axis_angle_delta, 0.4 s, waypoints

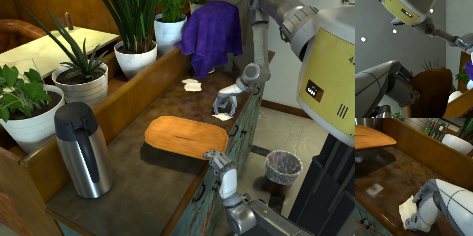R 200 -433 966, 9 15 -99, 81 -58 -2, 29, tips 13 19 134, 17 81 136, 7 47 81, -11 43 72. L 389 -143 1028, 35 -93 12, 18 -6 -98, 1, tips 17 -40 133, 26 -59 134, 4 -56 135, -11 -61 130. Camera 681 456 1703, -22 -76 -61, -96 29 -2

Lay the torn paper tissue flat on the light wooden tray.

right position: -1.7 1.0 0.3; rotation: 0.67 0.73 0.16 8.9; gripper: 2.7; thumb: 0.0 0.2 0.0; index: 0.0 0.0 0.0; middle: 0.0 0.0 0.0; ring: 0.0 0.0 0.0
left position: 0.1 0.0 0.1; rotation: -0.92 -0.38 0.01 0.6; gripper: 0.0; thumb: -0.4 -3.9 -2.1; index: -0.3 1.4 -0.6; middle: 0.1 1.2 -0.7; ring: 0.0 0.6 -0.3
